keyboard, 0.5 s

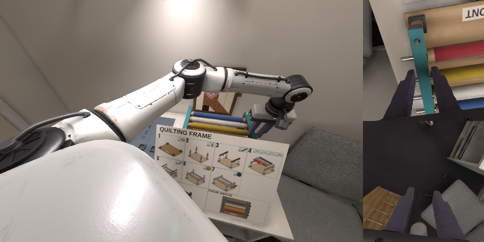R 426 228 -191, 0 100 0, -6 0 100, 34. L 333 401 386, 6 97 25, -98 0 22, 30. Base. Head 49 40. Camera 551, 0 64 77, 100 0 0

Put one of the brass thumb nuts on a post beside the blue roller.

L> a3 r22
